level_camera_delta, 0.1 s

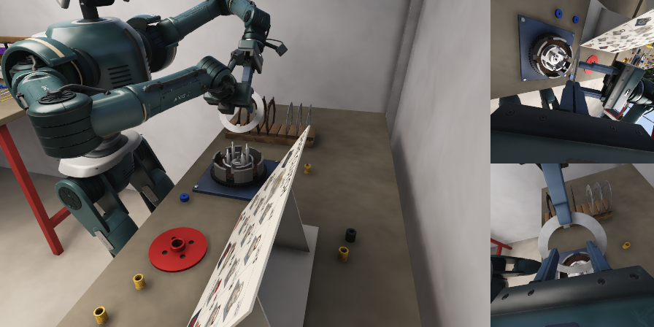R -25 317 814, 23 64 73, 95 -1 -30, 52. L -9 284 864, -19 77 -61, -23 -64 -73, 1. Base. Camera 531, -2 52 85, 100 3 0

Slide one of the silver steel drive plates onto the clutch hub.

R502506506501500501500 L500500500500500500499 B500500500
